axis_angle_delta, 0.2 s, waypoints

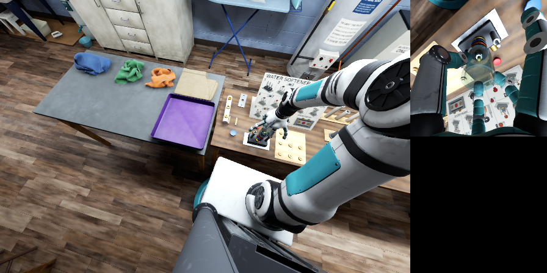R 442 24 987, 0 0 -100, 99 14 0, 46, tips 0 -30 146, 89 -29 145, 18 25 146, -18 25 146, -88 -29 145. Base. Camera -4 209 1674, 37 15 -92, 38 -93 0

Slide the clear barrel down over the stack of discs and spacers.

position: 0.1 0.0 -1.8; rotation: 0.29 -0.96 0.01 0.5; gripper: 3.1; thumb: 0.0 1.8 -0.9; index: 0.0 0.0 0.0; middle: -1.0 -1.4 -0.7; ring: 1.1 -1.5 -0.8; little: 0.0 0.0 0.0
base: 0.0 0.0 0.0
